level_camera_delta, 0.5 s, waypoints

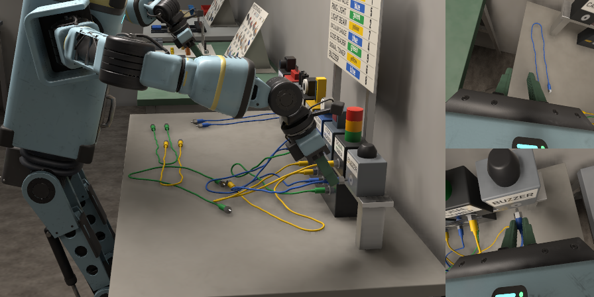R 226 505 1243, 52 85 4, 10 -1 -99, 13. L -71 454 2203, 56 83 6, 10 0 -99, 33. Base. Camera 649, 0 33 94, 100 0 0

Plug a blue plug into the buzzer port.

R515499501501500500488 B500500500
